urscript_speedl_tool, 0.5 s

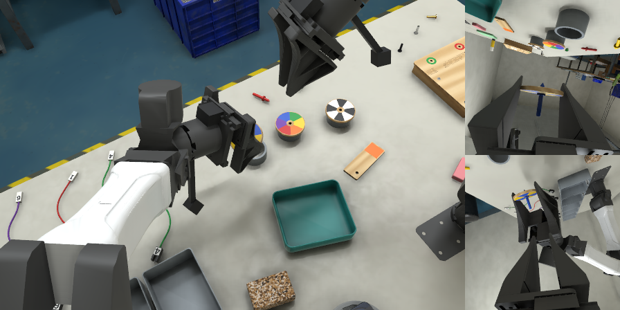R 52 469 417, -69 63 -35, 38 -10 -92, 21. L -17 594 406, 72 40 57, -65 8 76, 59. Camera 710, -6 84 53, 100 7 0

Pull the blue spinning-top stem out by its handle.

speedl(in_tool([-0.071, 0.009, 0.055, -0.17, -0.19, -0.12]), a=5) # right
rq_move(183) # right
speedl(in_tool([-0.073, -0.036, -0.087, 0.27, -0.59, 0.01]), a=5) # left
rq_move(70) # left
